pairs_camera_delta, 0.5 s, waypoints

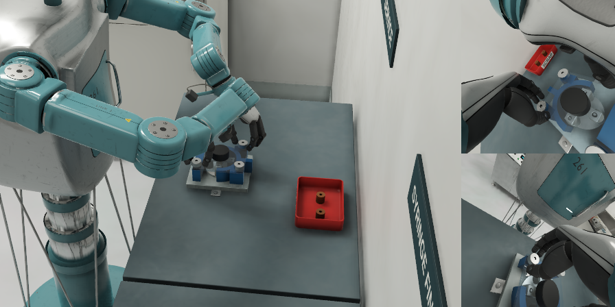R -82 15 1612, 0 80 60, -92 -23 31, 27, tips 15 26 124, 24 68 125, 7 68 125. L 32 -29 1670, -1 80 61, -89 -28 36, 28, tips 15 -25 124, 24 -68 125, 6 -68 125. Base. Camera 1062, 0 -80 -61

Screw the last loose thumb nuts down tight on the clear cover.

R: position x=+0 y=+1 z=-1 rotation rx=-0.1 ry=+5.4 rz=+4.2 grip=-23 thumb thumb_x=+0 thumb_y=+6 thumb_z=+0 index index_x=+0 index_y=-7 index_z=+0 middle middle_x=+0 middle_y=-6 middle_z=+0 | L: position x=+1 y=+0 z=+0 rotation rx=+0.0 ry=+5.0 rz=+3.9 grip=-23 thumb thumb_x=+0 thumb_y=-3 thumb_z=+0 index index_x=+0 index_y=+7 index_z=+0 middle middle_x=+0 middle_y=+7 middle_z=+0
